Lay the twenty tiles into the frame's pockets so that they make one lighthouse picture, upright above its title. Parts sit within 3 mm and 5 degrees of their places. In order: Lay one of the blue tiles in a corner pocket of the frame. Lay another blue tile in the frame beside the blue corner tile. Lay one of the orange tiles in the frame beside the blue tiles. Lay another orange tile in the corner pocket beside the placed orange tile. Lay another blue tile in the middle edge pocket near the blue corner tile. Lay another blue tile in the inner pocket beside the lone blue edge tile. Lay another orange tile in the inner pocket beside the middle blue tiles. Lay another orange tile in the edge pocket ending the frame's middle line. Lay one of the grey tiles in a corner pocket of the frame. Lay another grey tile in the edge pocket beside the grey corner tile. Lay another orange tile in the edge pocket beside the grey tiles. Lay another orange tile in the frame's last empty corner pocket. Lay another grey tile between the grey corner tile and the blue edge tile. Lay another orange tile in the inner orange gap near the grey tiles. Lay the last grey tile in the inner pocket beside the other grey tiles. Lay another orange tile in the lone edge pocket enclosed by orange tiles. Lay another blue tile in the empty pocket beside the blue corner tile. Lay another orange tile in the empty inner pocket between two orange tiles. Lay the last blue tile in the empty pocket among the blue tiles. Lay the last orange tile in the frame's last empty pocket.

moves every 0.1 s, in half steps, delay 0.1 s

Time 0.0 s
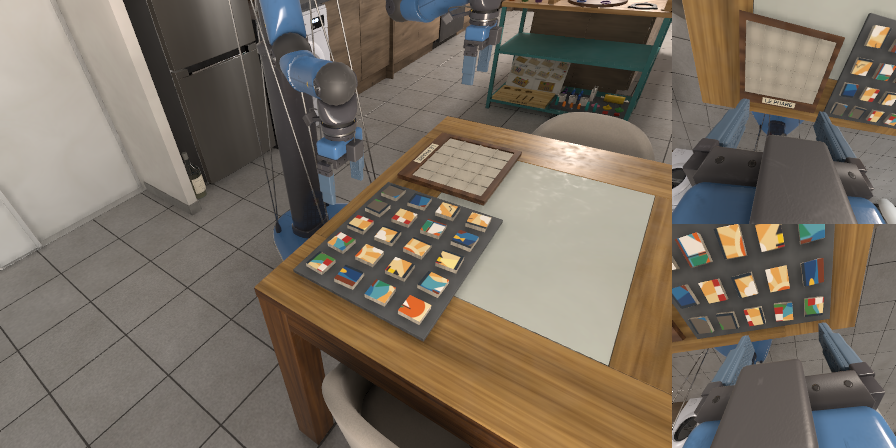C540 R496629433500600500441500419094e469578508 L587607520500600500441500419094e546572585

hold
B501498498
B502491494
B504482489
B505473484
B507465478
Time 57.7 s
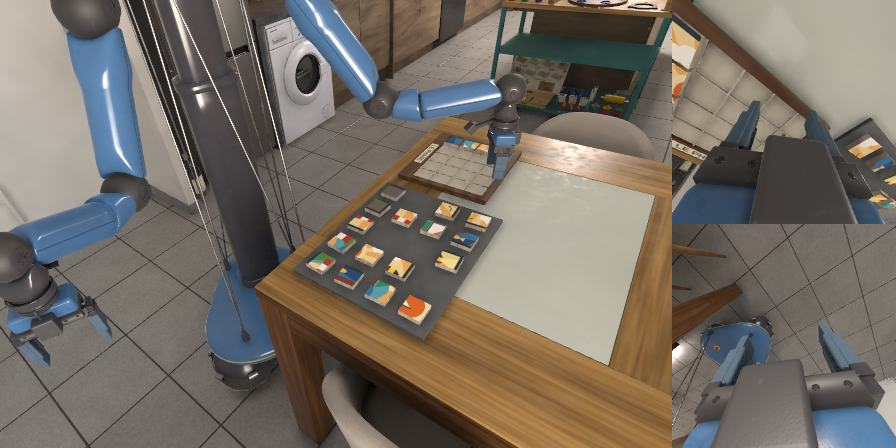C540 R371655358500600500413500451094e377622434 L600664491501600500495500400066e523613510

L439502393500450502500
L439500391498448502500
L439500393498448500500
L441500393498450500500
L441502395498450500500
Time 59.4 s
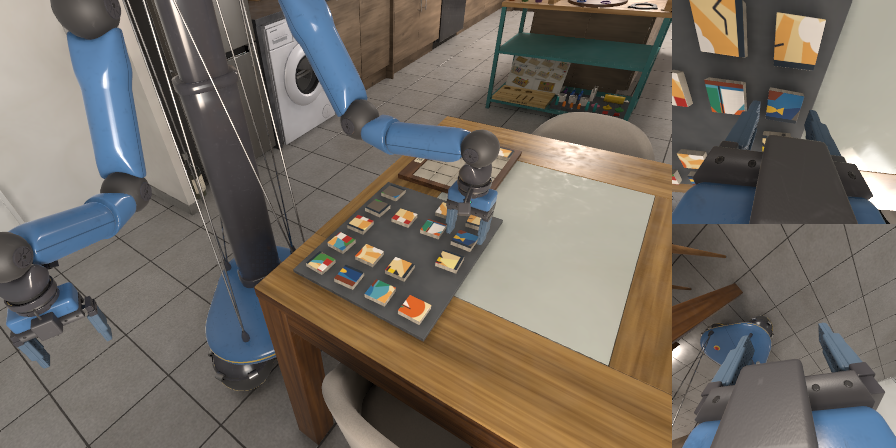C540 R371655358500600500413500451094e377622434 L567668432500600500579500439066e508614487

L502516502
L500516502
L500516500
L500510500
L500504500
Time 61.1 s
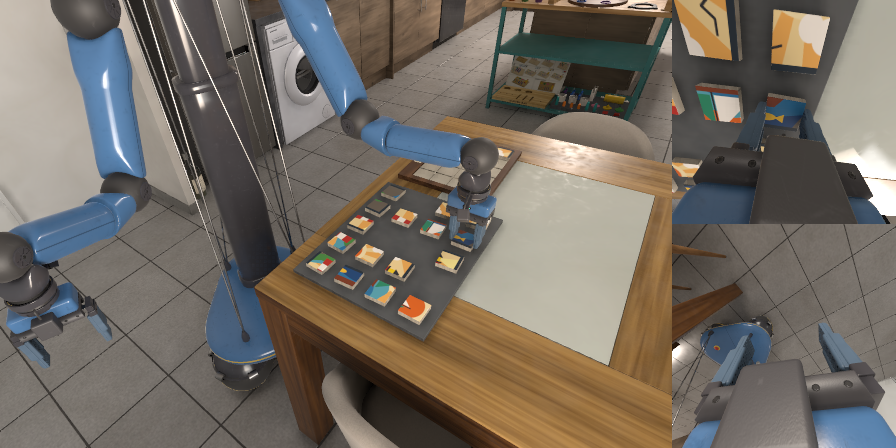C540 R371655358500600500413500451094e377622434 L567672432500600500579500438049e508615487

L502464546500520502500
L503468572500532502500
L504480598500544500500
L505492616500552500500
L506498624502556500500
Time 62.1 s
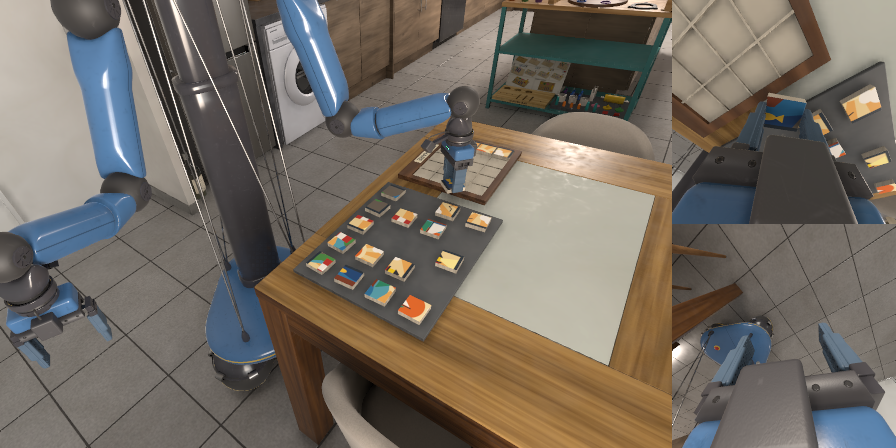C540 R371655358500600500413500451094e377622434 L569664483500600499511499401049e497625511

L506500628502558500500
L506502626502556498500
L507506620502554500500
L505510606502548500500
L506514584502538500500
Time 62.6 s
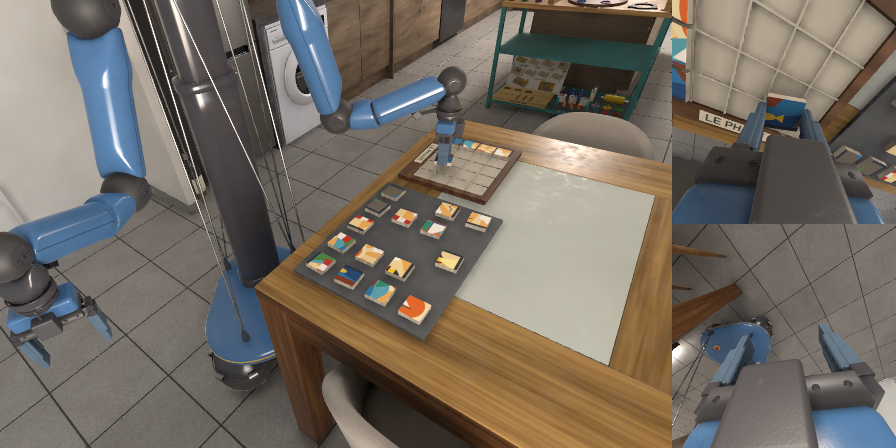C540 R371655358500600500413500451094e377622434 L571665518500600499458499409049e494626519

L504514556502524500500
L503510530502514498500
L501506512
L500502504
hold
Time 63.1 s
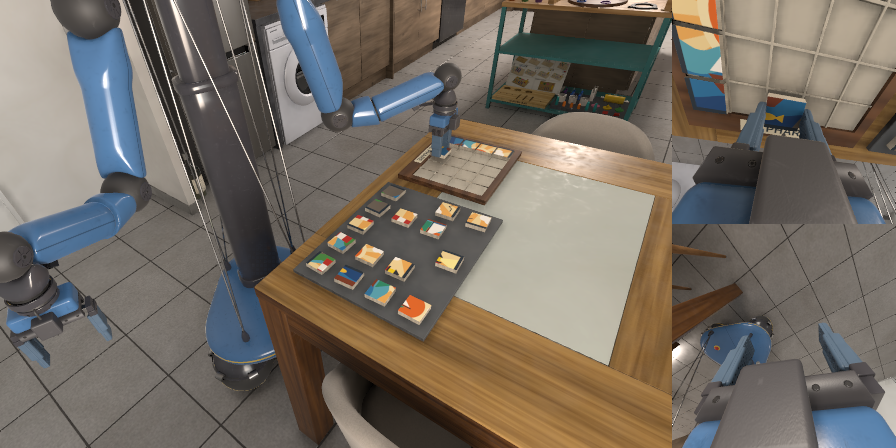C540 R371655358500600500413500451094e377622434 L572668531500600500440500420049e494626522

hold
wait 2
L498508502
L498514502
L500516502
L500514502
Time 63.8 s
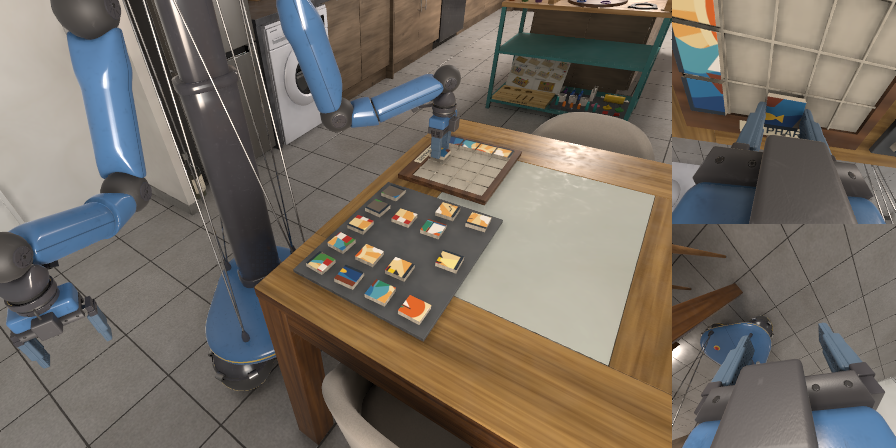C540 R371655358500600500413500451094e377622434 L571670532500600500440500420049e493626522

L500510500
L500506500
hold
hold
L500500500500500502517
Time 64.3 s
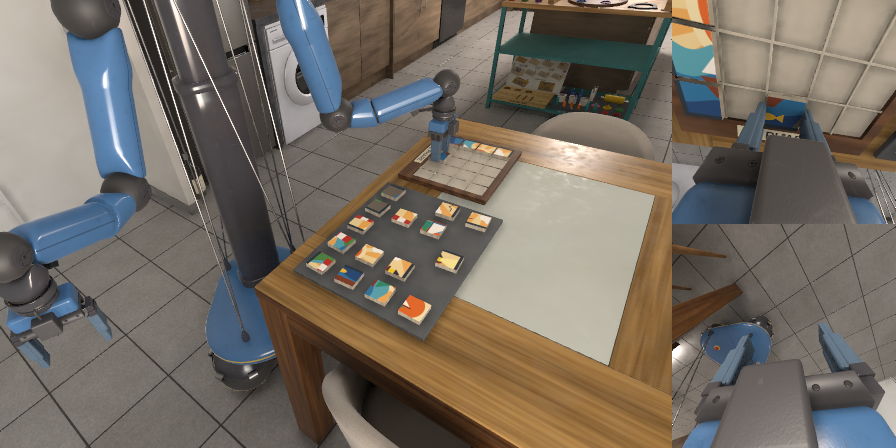C540 R371655358500600500413500451094e377622434 L571672532500600500440500420049e493626522

hold
L500500500500500500500
hold
hold
hold
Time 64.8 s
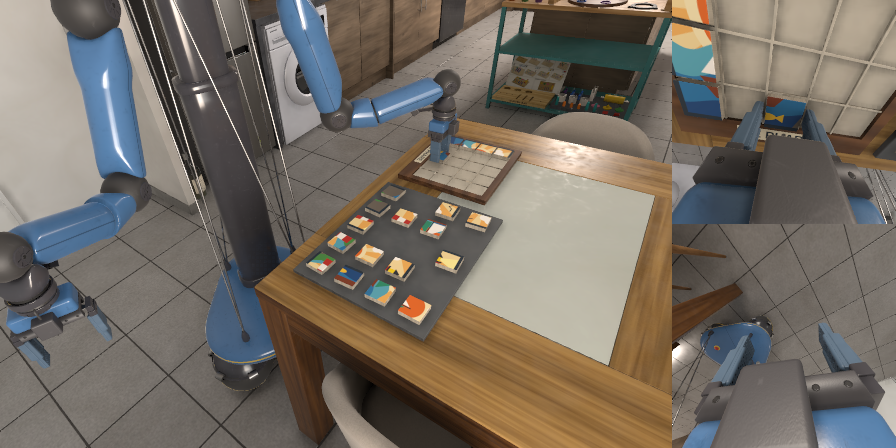C540 R371655358500600500413500451094e377622434 L571672532500600500440500420065e493626522

L500498500
L498490496
L494478490
L487468471
L478464449
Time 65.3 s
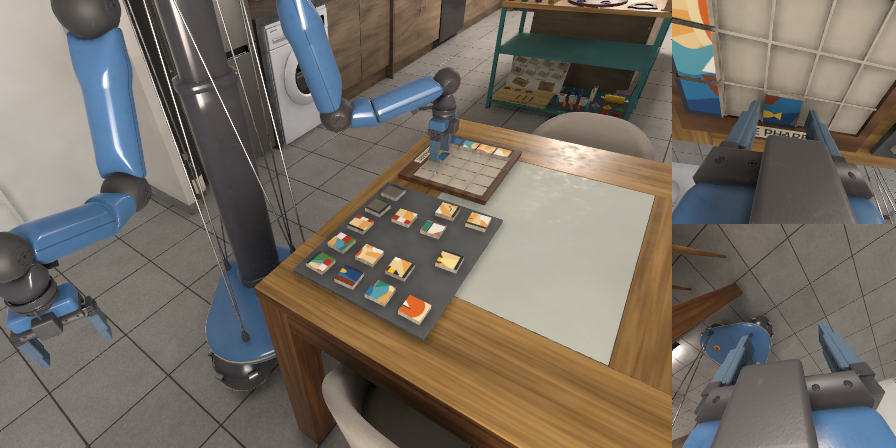C540 R371655358500600500413500451094e377622434 L571670531500600500440500420066e493626522

L467474424
L458488406
L455494396
L453498390498498500500
L451500388
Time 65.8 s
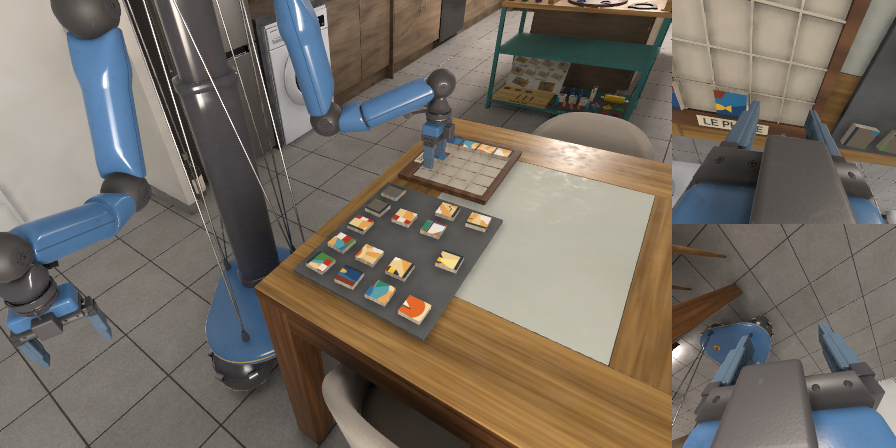C540 R371655358500600500413500451094e377622434 L562664509500600501440501420066e485627518

L453500390
L451502390
L451500388
L453500388498498502500
L453500388
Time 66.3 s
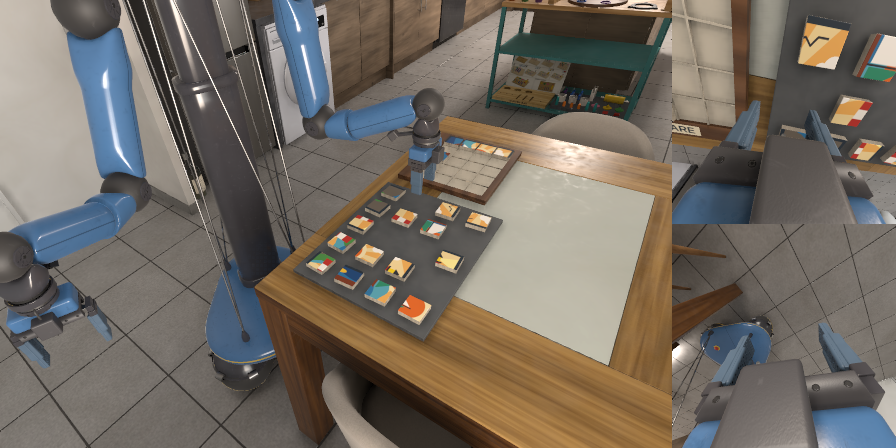C540 R371655358500600500413500451094e377622434 L548664478500600501441501419066e481628516

L453500388
L453500388
L453500388
L451498386
L453498386498498500500
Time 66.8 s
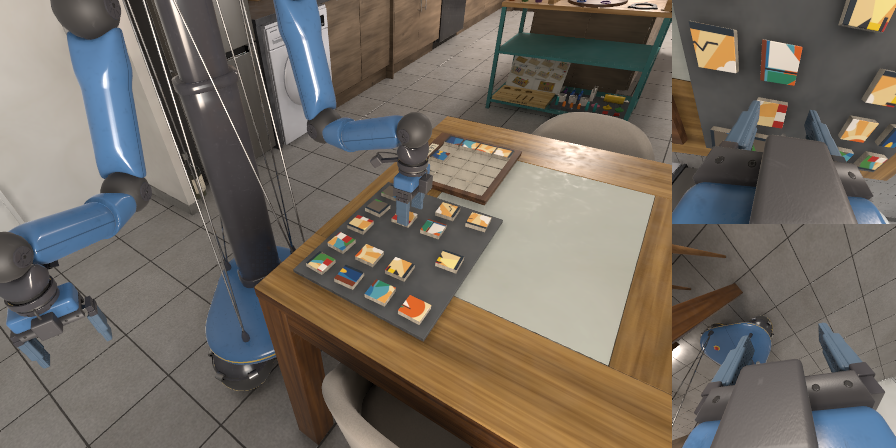C540 R371655358500600500413500451094e377622434 L535664447500600501441500419066e485626506

L453500386
L453500388
L453498388
L453500390
L456506398
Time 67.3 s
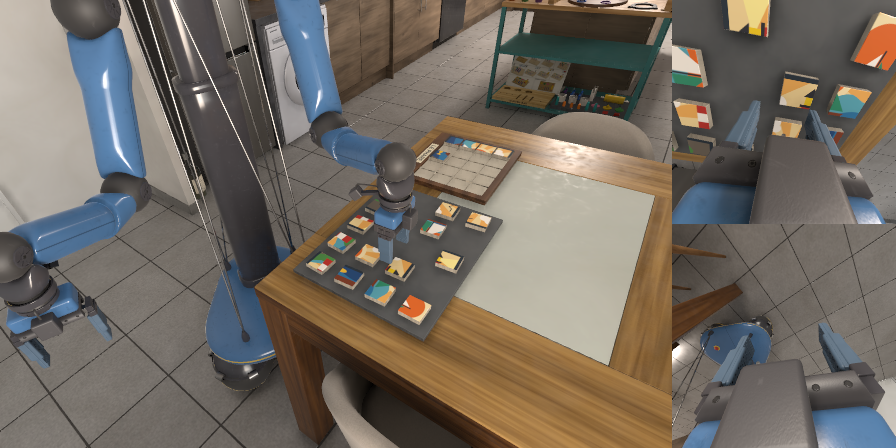C540 R371655358500600500413500451094e377622434 L521664416500600501442501418066e489621487

L466510416
L475510437
L486508463
L495506484
L498504494
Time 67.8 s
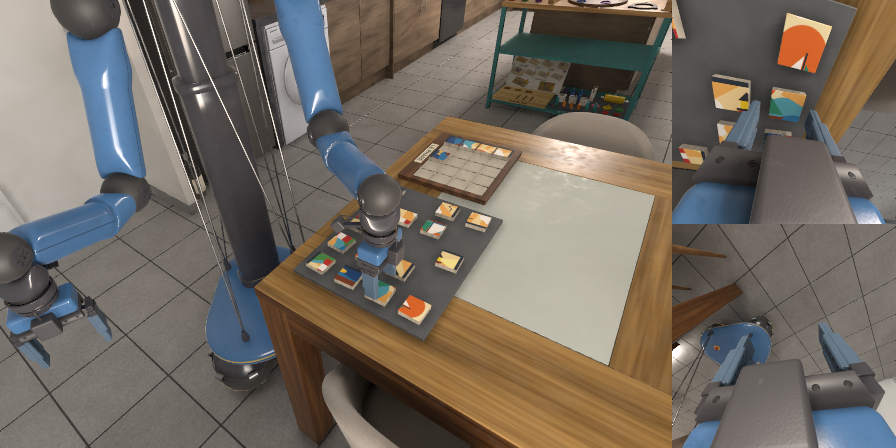C540 R371655358500600500413500451094e377622434 L513667396500600500442500418066e489613472

hold
L500500500500498500500
hold
hold
L500508502
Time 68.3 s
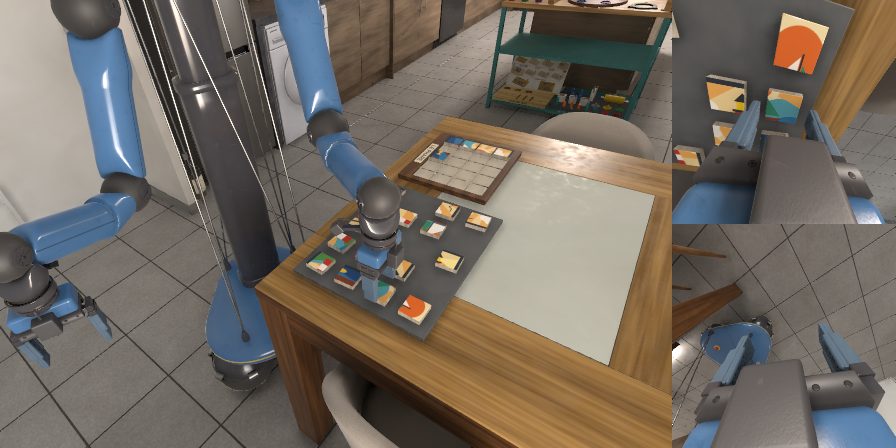C540 R371655358500600500413500451094e377622434 L512667395500600500443500418066e489613471

L500518502500498500500
L500520502
L500518502
L500512500
L500506500
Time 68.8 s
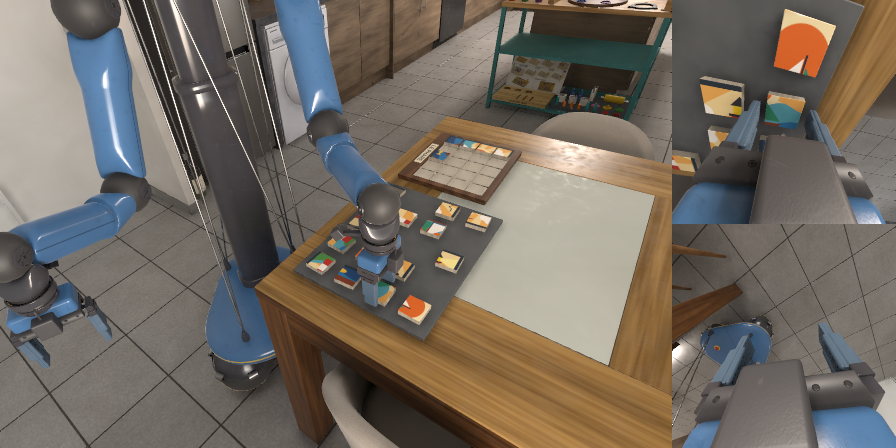C540 R371655358500600500413500451094e377622434 L512671396500600500444500417066e489613472

hold
hold
hold
L500500500500500500470
hold
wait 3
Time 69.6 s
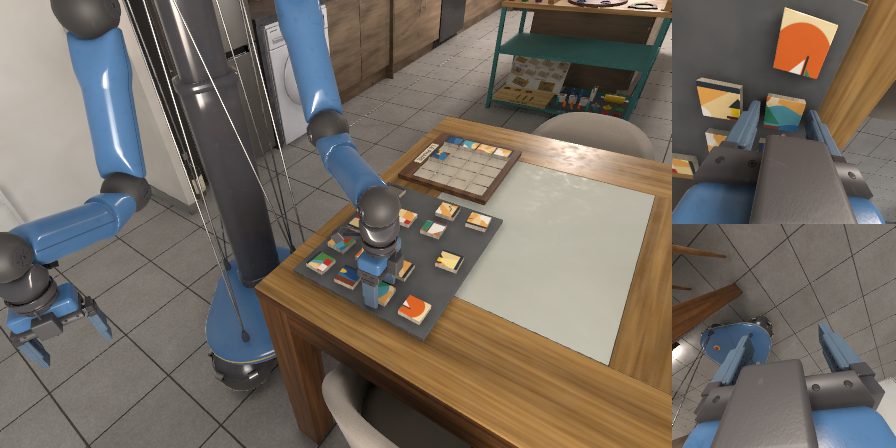C540 R371655358500600500413500451094e377622434 L512672396500600500444500417061e489613472

hold
hold
hold
L502492504
L504482508
L511472521
